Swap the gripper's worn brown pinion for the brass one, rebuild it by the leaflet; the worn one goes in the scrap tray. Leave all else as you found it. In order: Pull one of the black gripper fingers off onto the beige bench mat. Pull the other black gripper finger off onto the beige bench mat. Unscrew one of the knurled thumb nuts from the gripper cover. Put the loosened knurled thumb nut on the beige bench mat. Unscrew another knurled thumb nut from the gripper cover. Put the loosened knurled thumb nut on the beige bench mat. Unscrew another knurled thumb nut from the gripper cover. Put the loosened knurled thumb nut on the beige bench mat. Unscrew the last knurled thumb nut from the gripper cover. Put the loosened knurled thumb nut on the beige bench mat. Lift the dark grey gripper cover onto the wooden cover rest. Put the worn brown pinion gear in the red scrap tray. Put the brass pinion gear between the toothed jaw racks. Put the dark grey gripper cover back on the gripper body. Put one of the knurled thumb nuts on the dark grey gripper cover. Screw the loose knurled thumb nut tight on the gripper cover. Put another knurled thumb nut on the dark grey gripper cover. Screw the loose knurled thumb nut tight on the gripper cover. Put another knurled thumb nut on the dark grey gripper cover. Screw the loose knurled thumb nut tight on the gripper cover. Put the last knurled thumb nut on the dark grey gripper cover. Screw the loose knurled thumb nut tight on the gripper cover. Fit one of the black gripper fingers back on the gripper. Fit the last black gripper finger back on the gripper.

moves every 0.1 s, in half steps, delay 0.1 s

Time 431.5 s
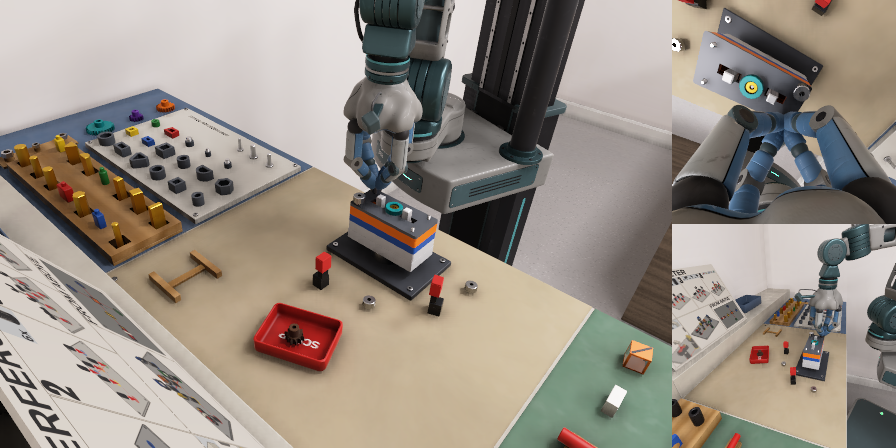C537 R520604419500600500450500586000t500491656i509500657m500509656r491500657e544524486

R500506500500576500500
hold
R500506500502506500500
hold
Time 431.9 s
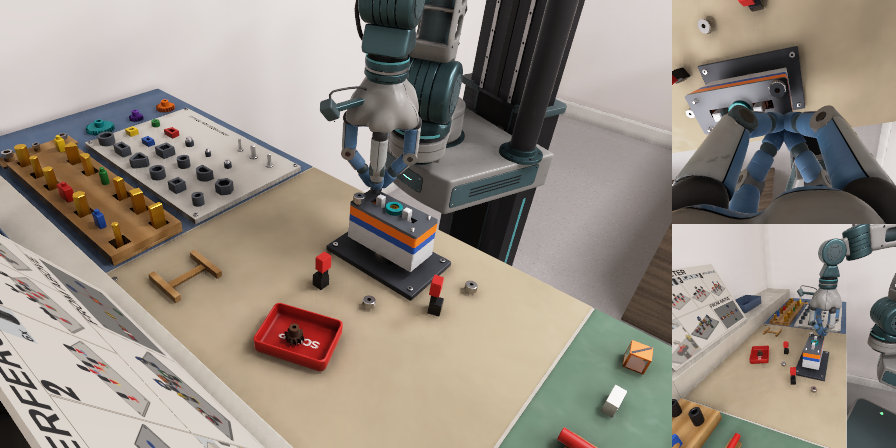C537 R520604419500600499514501599000t500491656i509500657m500509656r491500657e549524484

hold
R498492500500454500500
R498480500500406500500
R498478500498386500500
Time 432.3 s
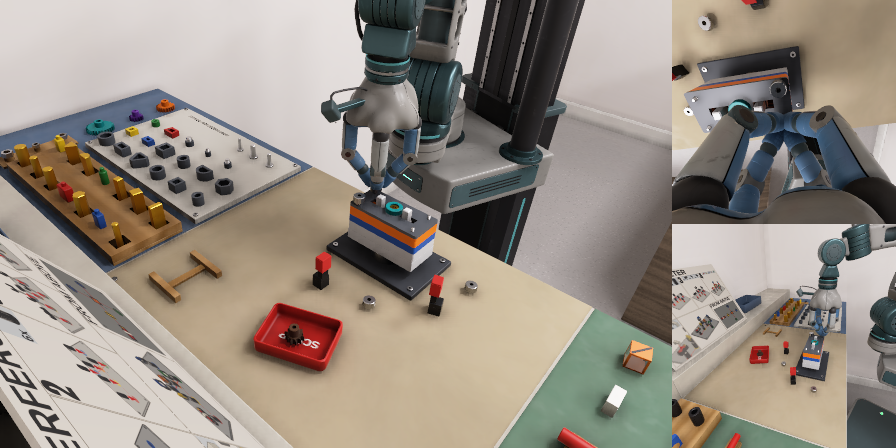C537 R520604419500600500502500600000t500491656i509500657m500509656r491500657e548524484

R500490502500384500500r542500463
R500500500500382500500
R500502500500382500500
R500500502500384500500
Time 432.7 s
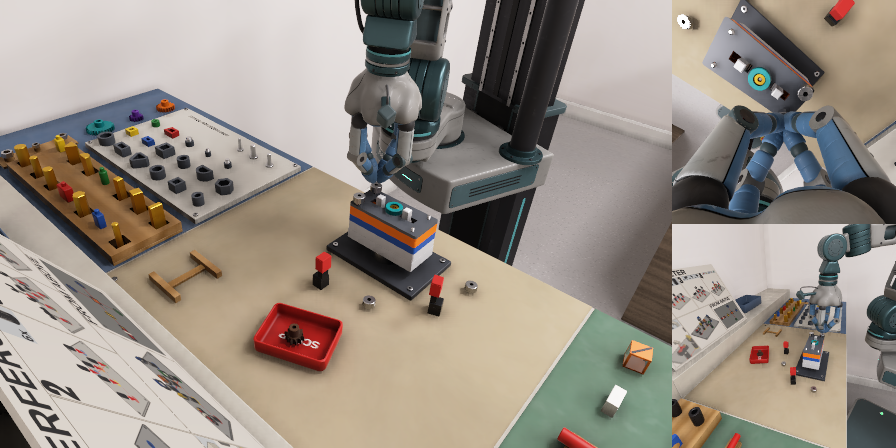C537 R519601419500600500426500568000t500492656i509500657m500508656r491500657e542524487

R500500500500384500500
R500502500500382498500
R500502500500382498500t500526482i461500467m500462469r540500467
R500500500500384500500t500520486i468500475m500469476r533500475
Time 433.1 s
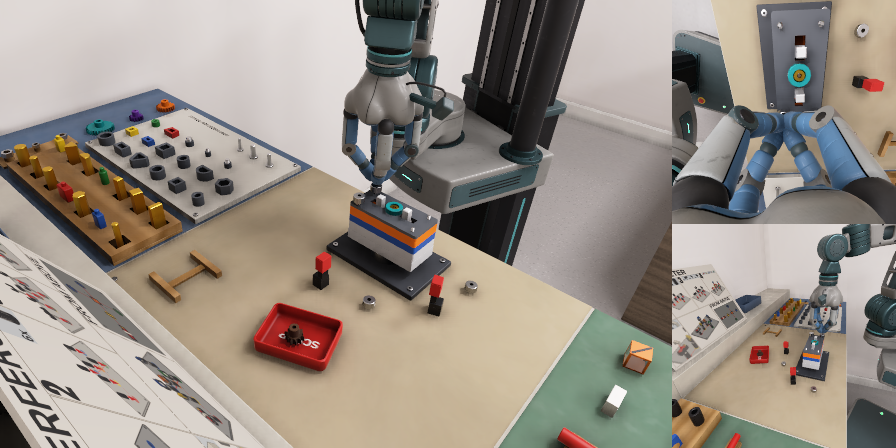C537 R520601419500600500401500488000t500492656i509500657m500508656r491500657e536524489

R500500500500384500500t500515491i476500483m500477484r525500483
R498502500500384500500t500509495i484500490m500485491r517500490
R498502500500384500500t500503498i493500495m500494496r507500495
R500500500500384500500t500500499i497500498m500498499r503500498
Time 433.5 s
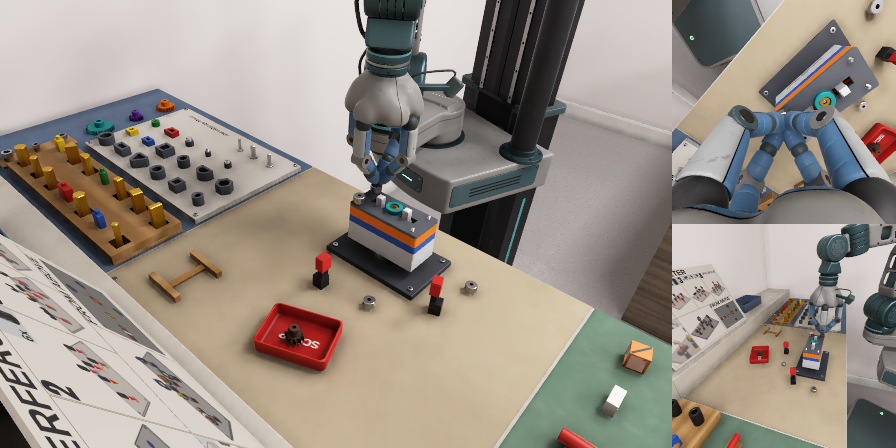C537 R520601419500600500444500417000t500491656i510500657m500509656r490500658e531524490

R500500500500384500500
R500500500500382500500i496500498m500497498
R500502500500382500500m500497498
R500502500500384500500
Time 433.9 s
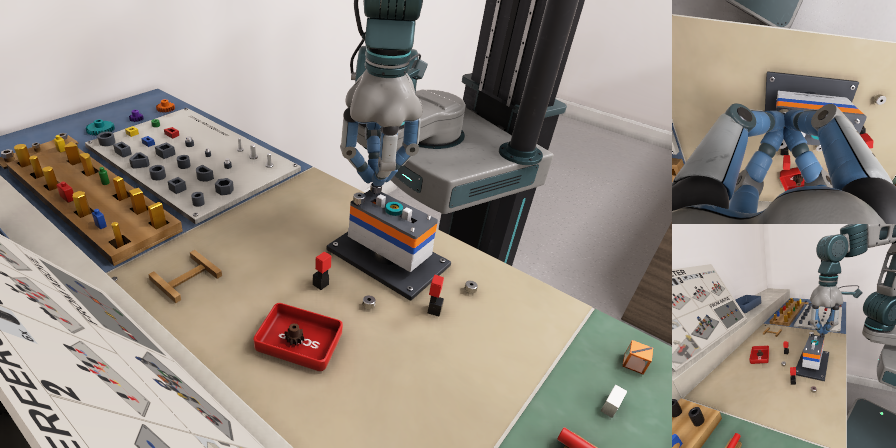C537 R519601419500600500526500403002t500489656i512500658m500511657r488500658e527523490

R500500500500384500500
R500500500500384500500
R500502500500384500500
R500500500500384500500
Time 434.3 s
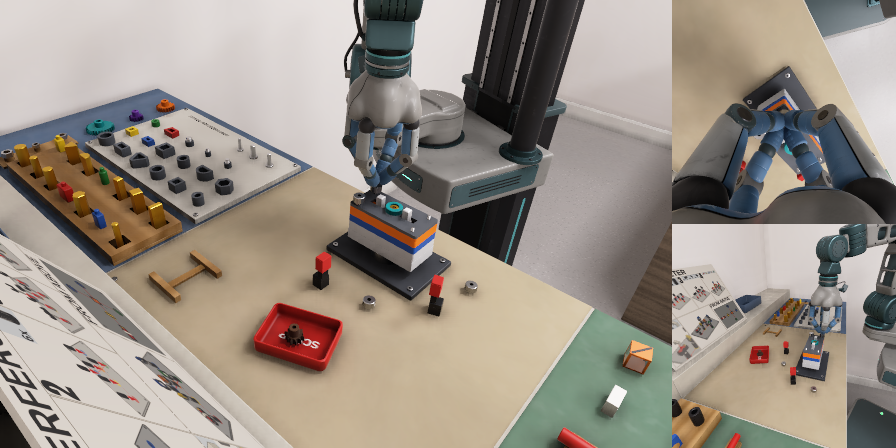C537 R520602419500600500590500456003t500489656i512500658m500511657r488500658e524523490

R500500502500382500500
R500502502500382500500
R500502500500392500500
R500510500500432500500
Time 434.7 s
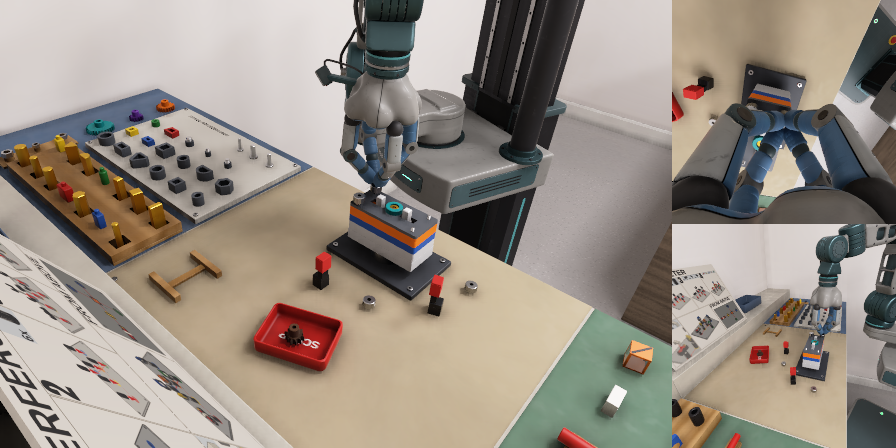C537 R520602420500600500592500540003t500489656i512500658m500511657r488500658e522523490

R500518500500482500500
R498516500500542500500
R500506500498590500500
R500506500500614500500t500513493i480500487m500481488r521500487
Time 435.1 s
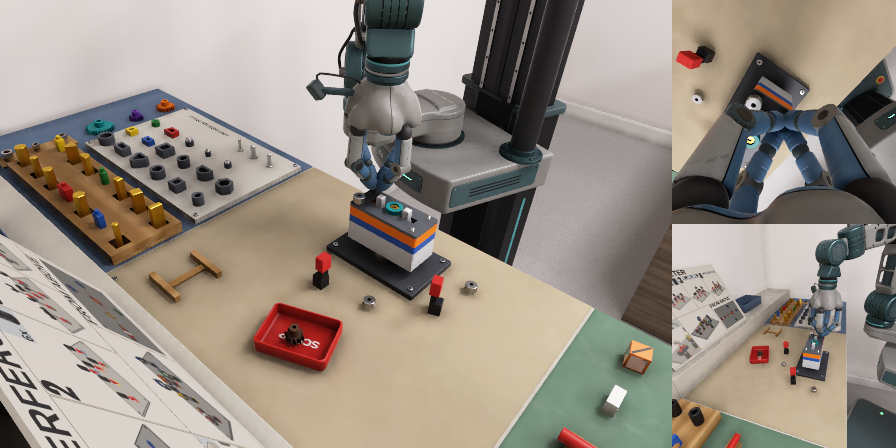C537 R520604419500600500579500561002t500489656i512500657m500511657r488500658e522523490

R498506500500620500500t500523485i465500473m500466474r535500473
R500506500502620500500t500528480i458500464m500459465r542500463
R500506500500620500500t500528480
R500506500502620500500r541500464
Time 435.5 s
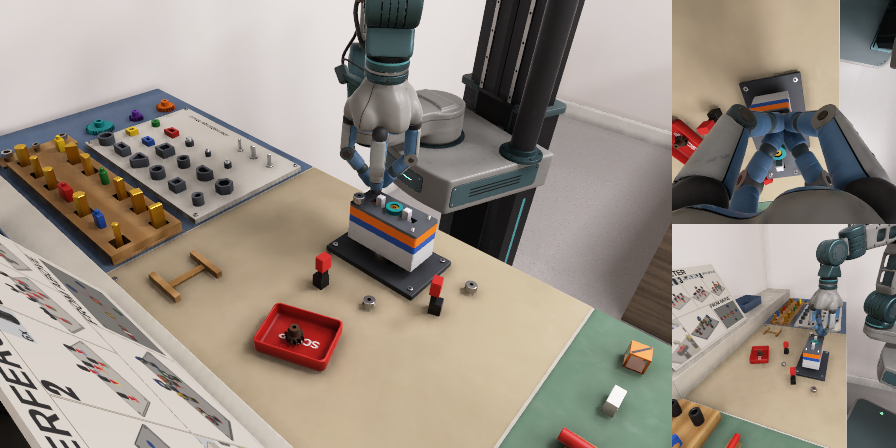C537 R520604419500600499597500475000t500491656i509500656m500509656r491500656e523523490

R500506500502620500500
R500506500502618500500i459500465
R500506500500618500500
R500506500500620500500t500529480m500459465r542500464
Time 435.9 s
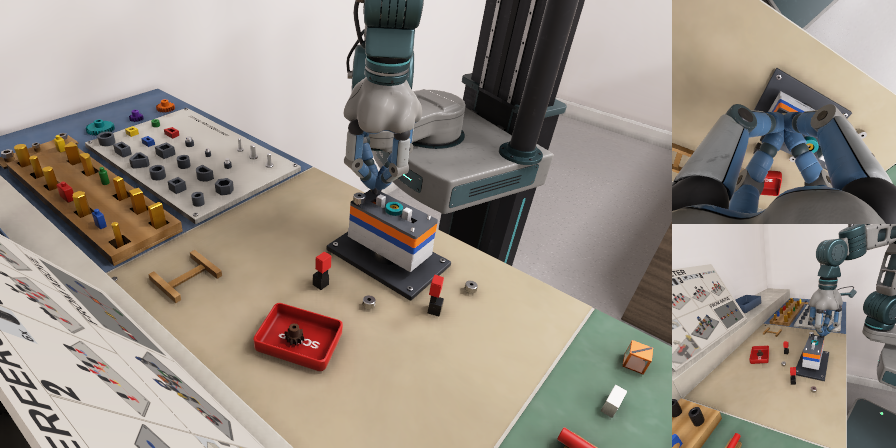C537 R520604419500600500554500416000t500491656i509500656m500509656r491500656e526523490

R500506500500620500500
R500506500500620500500
R500506500500620500500
R498508500500618498500
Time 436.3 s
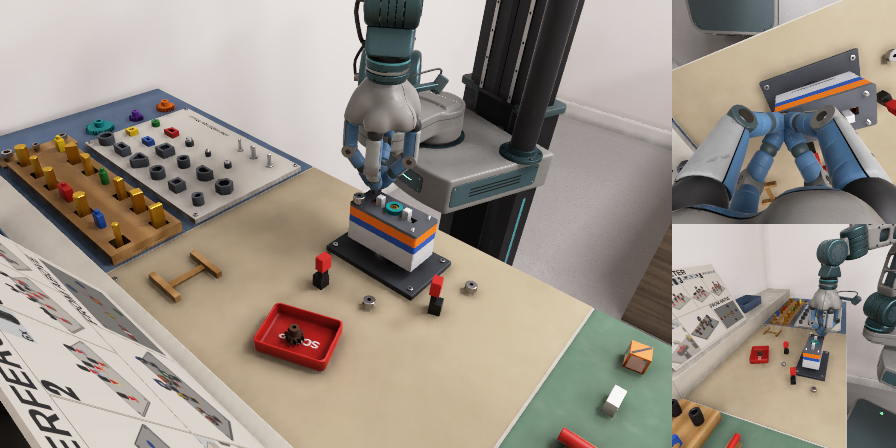C537 R520604419500600500472499404000t500491656i509500656m500509656r491500657e530523489

R498508500500618498500
R500508500500620500500
R500508500502620500500
R500508500500620500500e520502493
